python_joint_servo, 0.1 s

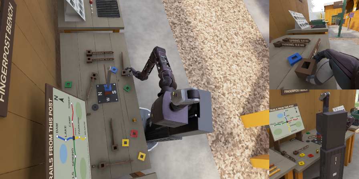R joints 44 76 -121 107 149 68 27, 325 -419 32, 68 17 -71, 23 -97 0, 43, tips 11 12 104, 21 67 105, 6 68 105, -8 35 48, -18 35 43. Torso joints 660. Base. Camera 400 272 1303, -13 -39 -91, -97 -15 20
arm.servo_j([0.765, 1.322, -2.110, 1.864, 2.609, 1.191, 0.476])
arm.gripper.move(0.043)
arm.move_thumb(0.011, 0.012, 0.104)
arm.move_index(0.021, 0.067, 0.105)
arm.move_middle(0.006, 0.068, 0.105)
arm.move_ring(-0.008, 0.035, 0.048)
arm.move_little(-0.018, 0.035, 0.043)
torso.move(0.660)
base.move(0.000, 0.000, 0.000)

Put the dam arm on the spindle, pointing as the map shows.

arm.servo_j([0.797, 1.386, -2.095, 1.936, 2.601, 1.173, 0.419])
arm.gripper.move(0.028)
arm.move_thumb(0.017, 0.058, 0.084)
arm.move_index(0.018, 0.041, 0.098)
arm.move_middle(0.004, 0.043, 0.096)
arm.move_ring(-0.009, 0.036, 0.047)
arm.move_little(-0.018, 0.035, 0.042)
